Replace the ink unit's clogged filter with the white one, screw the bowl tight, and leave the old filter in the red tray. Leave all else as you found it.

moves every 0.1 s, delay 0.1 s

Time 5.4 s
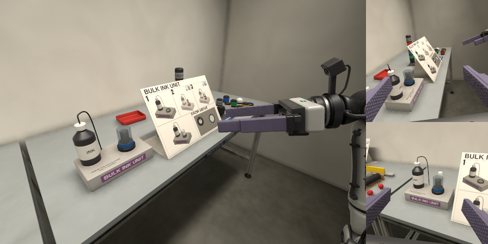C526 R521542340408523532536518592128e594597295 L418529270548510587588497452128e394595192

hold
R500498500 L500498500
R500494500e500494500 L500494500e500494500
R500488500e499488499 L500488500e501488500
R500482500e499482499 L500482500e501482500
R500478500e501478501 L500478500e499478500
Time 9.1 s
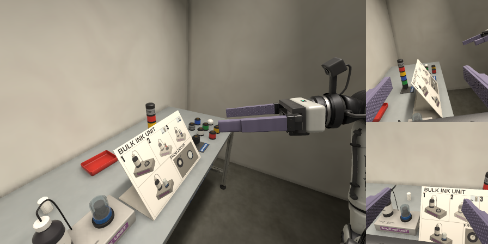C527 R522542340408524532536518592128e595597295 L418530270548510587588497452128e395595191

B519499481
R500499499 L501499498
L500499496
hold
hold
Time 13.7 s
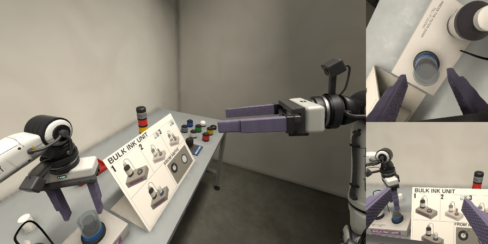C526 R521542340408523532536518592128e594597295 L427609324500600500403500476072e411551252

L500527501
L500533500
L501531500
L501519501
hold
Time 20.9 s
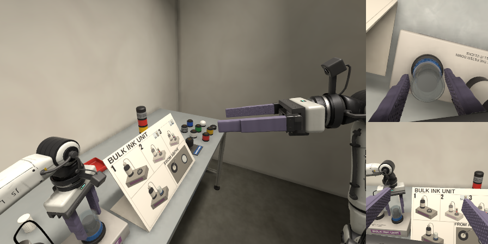C526 R521542340408523532536518592128e594597295 L428623325500600500472500404062e412558251

L499500500500531500500
L500500500
L500500500500501500500
L500500500500500500460
L500500500500500500460
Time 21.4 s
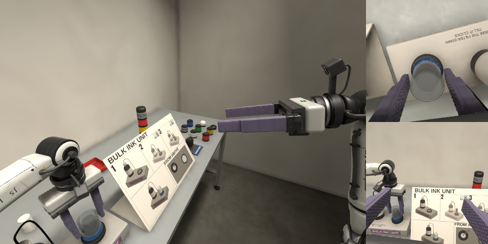C526 R521542340408523532536518592128e594597295 L427623325500600500447500415062e411558251

L500500500500500500460
L500500500500500500460
L500500500500496500490
L500500500500477500490e502505501
L500500500500456500490
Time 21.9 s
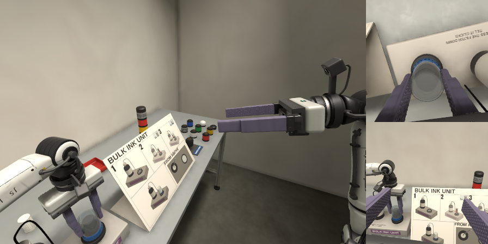C526 R521542340408523532536518592128e594597295 L427622325500600500460500408051e412558251

L500500500500447500500
L500500500500446500500
L500499500500446500500
L500499501500445500500
L500499501500445500500
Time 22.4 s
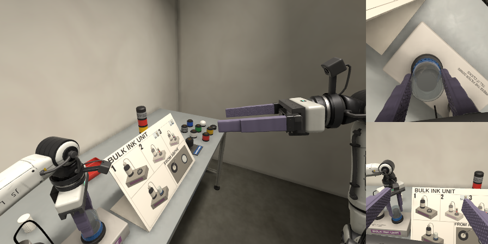C526 R521542340408523532536518592128e594597295 L427622325500600500558500419051e412560251

L500499501500446500500
L500499501500446500500e504507500
L500499501500445500500
L500498501500445500500
L500498501500446500500
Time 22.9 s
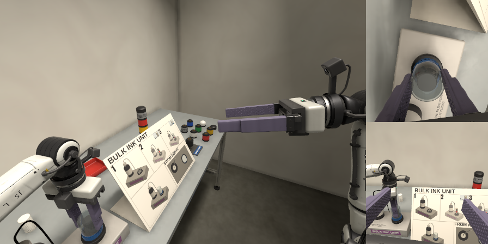C526 R521542340408523532536518592128e594597295 L428622324500600500600500510051e414563251

L500498501500446500500
L499498501500445500500
L499498501500445500500
L499498501500446500500e505506501
L499498501500446500500
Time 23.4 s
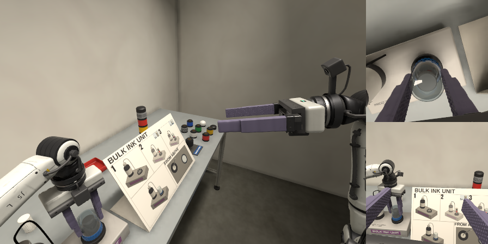C526 R521542340408523532536518592128e594597295 L428622324500600500542500591051e415566251

L499497501500445500500
L499497501500445500500
L499497501500446500500
L499497500500446500500
L499497500500449500500e506507501
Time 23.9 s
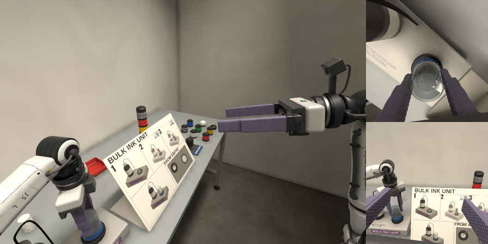C526 R521542340408523532536518592128e594597295 L428622325500600500443500582051e418569252

L499497500500468500500
L499497500500489500500
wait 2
L499497500500500500514
L499497500500500500511
hold
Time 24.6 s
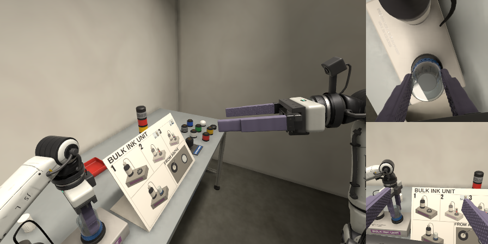C526 R521542340408523532536518592128e594597295 L428622325500600500422500562051e419570252

L499497500500501500500
hold
hold
L501501500500513500500
L501501500500535500500
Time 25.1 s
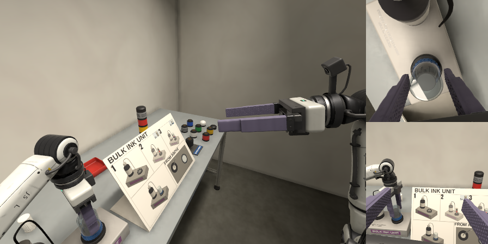C526 R521542340408523532536518592128e594597295 L427621325500600500424500565062e419570252

L500500500500549500500
L500500499500553500500
L500500500500554500500
L500500500500555500500
L500500500500555500500
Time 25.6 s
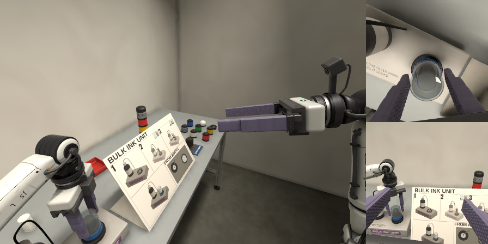C526 R521542340408523532536518592128e594597295 L428621325500600500508500600062e416566252

L500500500500554499500
L500501500500554499500
L499500500500554500500e498498498
L500500500501554500500
L501501500500555500500
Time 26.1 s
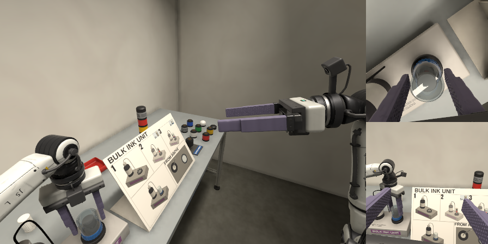C526 R521542340408523532536518592128e594597295 L427621325500600500590500543062e414564251

L500500500500555500500
L500500501500554500500
L499500500500554500500
L500500500500554500500
L500500500500554500500
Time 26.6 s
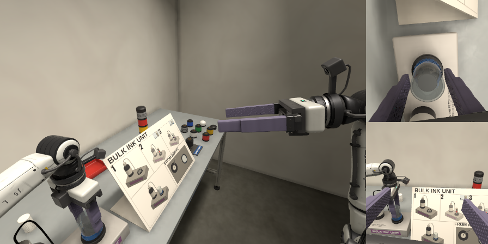C526 R521542340408523532536518592128e594597295 L427622325499600500583500444062e413560251

L500500500500555500500
L500500500500555499500e499499500
L500500500500554500500
L500501500500554500500
L500500500500554500500
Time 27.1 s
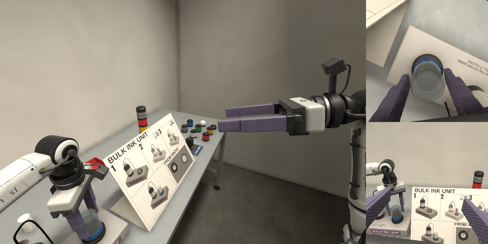C526 R521542340408523532536518592128e594597295 L428622325500600500493500400062e412558251

L500500500500542500500
L500500500500520500500
hold
L500500500
L500500500500500500460
